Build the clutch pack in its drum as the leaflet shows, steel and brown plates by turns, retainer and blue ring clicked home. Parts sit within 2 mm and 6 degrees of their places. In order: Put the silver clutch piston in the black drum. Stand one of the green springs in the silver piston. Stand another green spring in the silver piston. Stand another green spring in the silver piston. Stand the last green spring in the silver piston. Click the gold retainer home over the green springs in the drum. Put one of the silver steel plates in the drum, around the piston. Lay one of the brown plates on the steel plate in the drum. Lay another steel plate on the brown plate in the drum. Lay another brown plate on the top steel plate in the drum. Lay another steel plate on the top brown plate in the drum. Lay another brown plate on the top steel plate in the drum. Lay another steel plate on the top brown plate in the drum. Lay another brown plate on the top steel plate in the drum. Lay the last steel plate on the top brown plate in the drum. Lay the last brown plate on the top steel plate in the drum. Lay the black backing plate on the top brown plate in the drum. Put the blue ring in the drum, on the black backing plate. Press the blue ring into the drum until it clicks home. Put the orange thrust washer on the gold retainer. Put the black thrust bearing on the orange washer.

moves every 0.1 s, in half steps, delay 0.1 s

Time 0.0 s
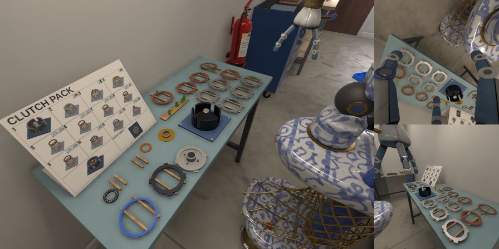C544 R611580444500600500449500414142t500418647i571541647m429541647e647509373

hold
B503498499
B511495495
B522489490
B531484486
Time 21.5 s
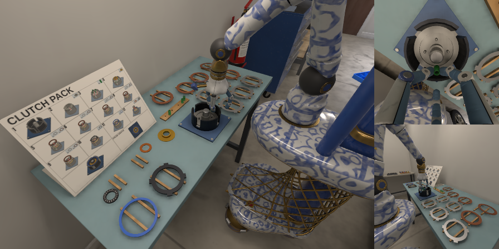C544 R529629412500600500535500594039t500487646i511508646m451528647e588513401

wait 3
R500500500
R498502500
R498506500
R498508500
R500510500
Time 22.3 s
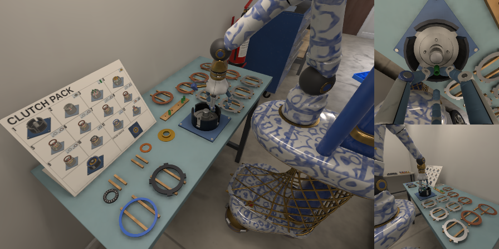C544 R529630412500600500535500594039t500487646i511508646m451528647e587513401

R500510500
R500510500
R500510500
R500510500
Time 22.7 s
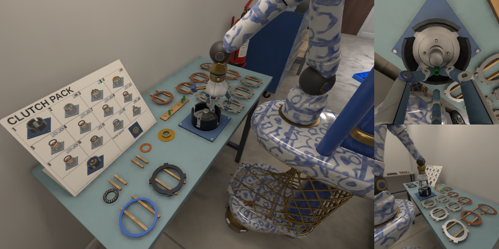C544 R529632412500600500535499594039t500487646i511508646m451528647e586514401

R500508500
R500508500
R500510500
R500510500
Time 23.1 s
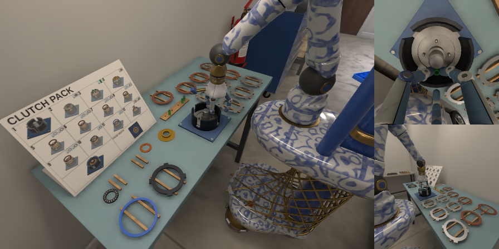C544 R529634412500600500535500594039t500487646i511508646m451528647e584514401

R500510500
R500510500
R502510500
R500510500
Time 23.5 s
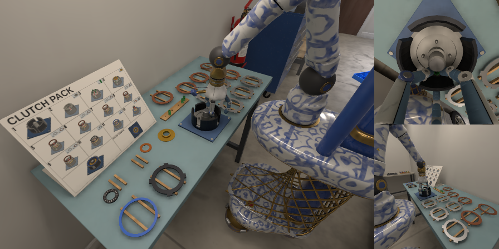C544 R529637412500600500535499594039t500487646i511508646m451528647e583515401

R500510500
R500508500
hold
R500498500
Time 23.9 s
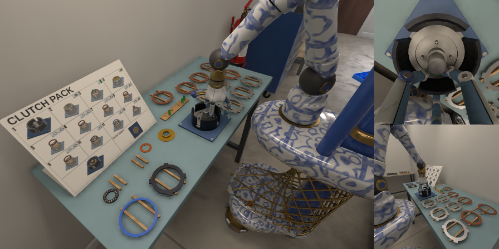C544 R529638412500600500535500594039t500487646i511508646m451528647e582516400

hold
hold
hold
hold
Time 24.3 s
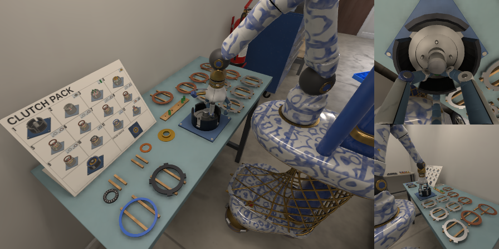C544 R529638412500600500535500594039t500487646i511508646m451528647e582515401

hold
R500500502t500489500i511506500
Rt500483499i510506498
Rt500483498i510506498
Rt500495500i506503500
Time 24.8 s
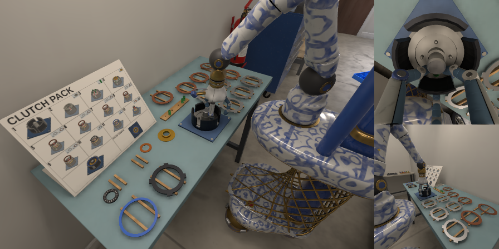C544 R529638412500600500535500594055t500472645i519512644m451528647e582516401

Rt500504501i501500502
Rt500507502i499498502
hold
hold
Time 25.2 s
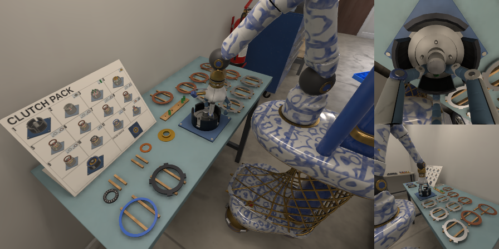C544 R529638412500600500535500594053t500477647i520512646m451528647e582516401

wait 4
R500500498
hold
hold
hold
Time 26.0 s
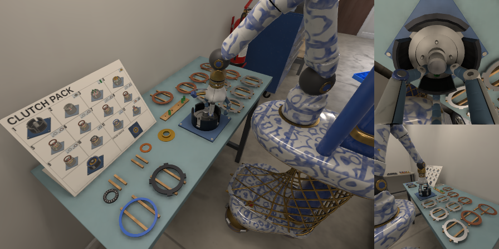C544 R529638412500600500535500594052t500477647i520512646m451528647e582516400

R502472500
R500444500
R498432502
R488440503500498500500
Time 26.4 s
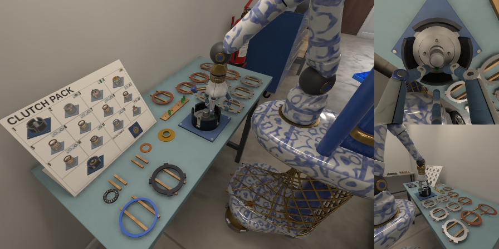C544 R529629412500600500535500594052t500477647i520511646m451528647e588513401

R463458509500490500500
R433478518500480500500
R406494524500472500500
R394502527500468500500
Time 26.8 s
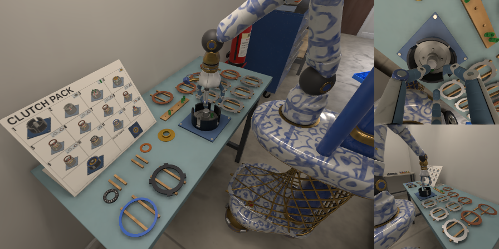C544 R516623415500600500522500597052t500477647i520511646m451528647e582515402

R390508528500468500500
R388514528500466500500
R392524528500466502500
R402532527500468504500
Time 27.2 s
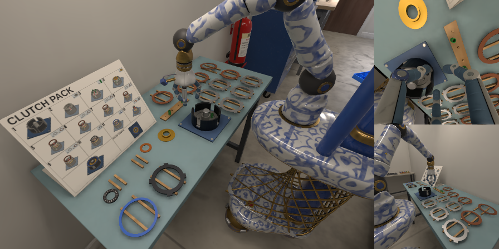C544 R492626421501600500498500600052t500477647i520511646m451528647e563528405

R428540520498474504500
R455542512498480502500
R478528504
hold
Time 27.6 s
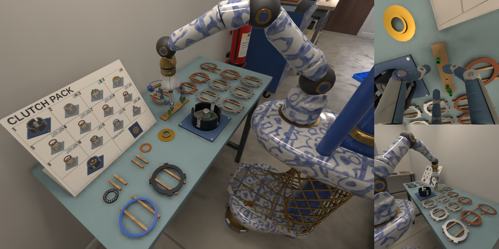C544 R481633424501600499483501599052t500477647i520511646m451528647e553537408

hold
hold
hold
R500510502
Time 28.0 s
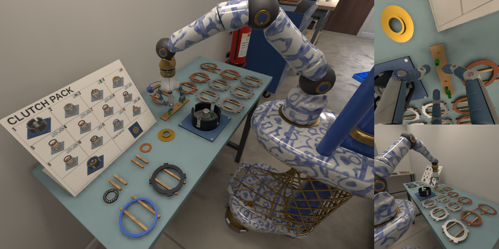C544 R481633424500600500484500599052t500477647i520511646m451528647e553537408

R500522502502498502500
R500532502
R500536502
R500532502
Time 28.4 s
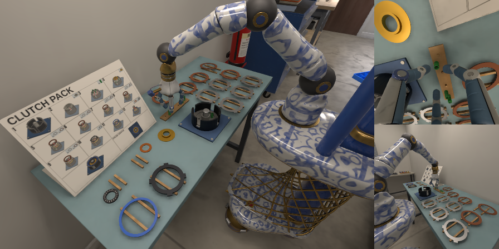C544 R481639424499600501483499598052t500477647i520511646m451528647e551539408

R500522502
hold
hold
hold
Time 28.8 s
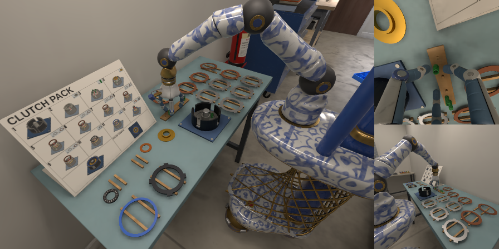C544 R481642425499600500483499598052t500477647i520511646m451528647e550540408

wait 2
Rt500509500i492495500
hold
Ri493496500
hold
Rt500502500i497499500
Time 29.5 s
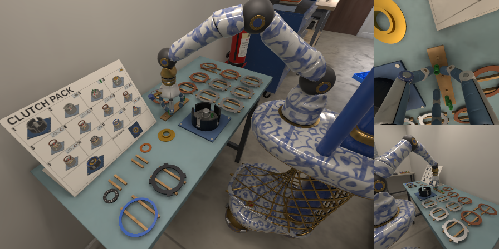C544 R481642425499600500483499598042t500485647i513508647m451528647e550540408

Rt500503499i496498499
Rt500504499i496497499
Rt500504498i496496498
Ri496495498
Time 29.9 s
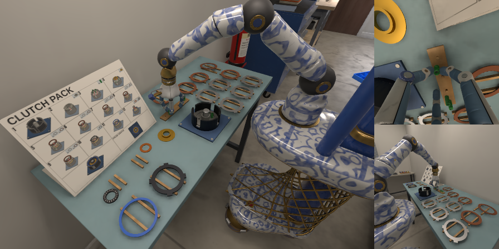C544 R481642425499600500483499598040t500487647i512508647m451528647e550540408

Rt500503497i496494497
hold
hold
R500472500
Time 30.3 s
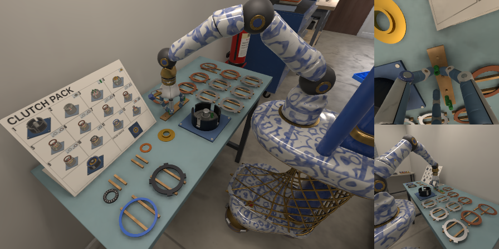C544 R481642425499600500483499598040t500486646i511507647m451528647e550540408

R502444500500498500500
R510434499500492500500
R520442498500482498500
R534452495500472498500
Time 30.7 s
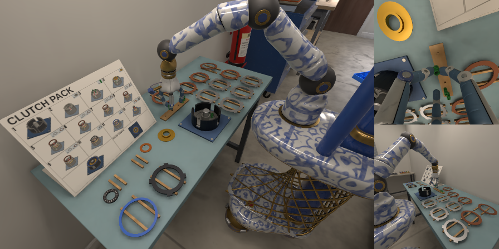C544 R482632424499600500479499598040t500486646i511507647m451528647e556534408

R545460492500464500500
R554468493500462500500
R558476493500460498500
R560482493500460498500
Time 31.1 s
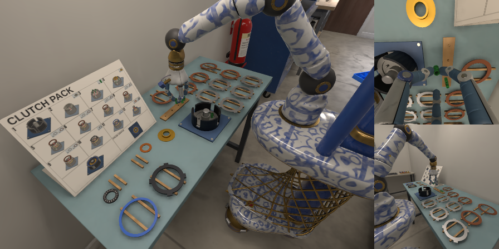C544 R492624423499600500454499589040t500486646i511507647m451528647e566525409

R562488493500460498500
R563494490500460498500
R561498491500460498500
R562506493500460498500
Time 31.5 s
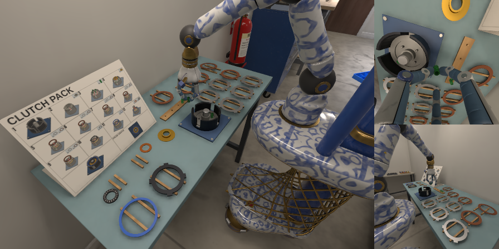C544 R506622421499600500430499571040t500486646i511507647m451528647e577518409

R558512493500462498500
R548520494500462498500
R534524497500462498500
R522526496500468498500
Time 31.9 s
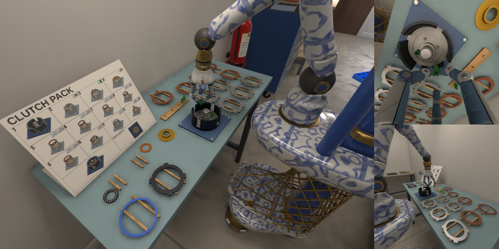C544 R517625420499600500412499548040t500486646i511507647m451528647e582515410

R510524499500478498500
R504514500500490500500
R502504500500496500500
hold
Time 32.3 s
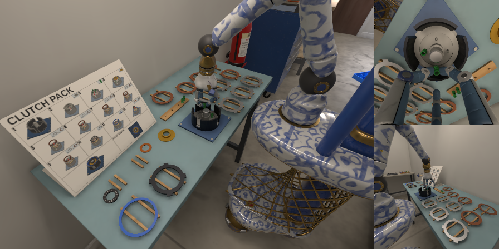C544 R519629420500600500406500535040t500486646i511507647m451528647e581516410

R500500500
hold
hold
hold
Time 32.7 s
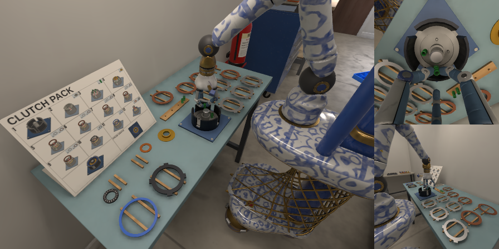C544 R519629420500600500406500535040t500486646i511507647m451528647e581516410

R498500500
R496502498
R498504498
R500508500
R500510500
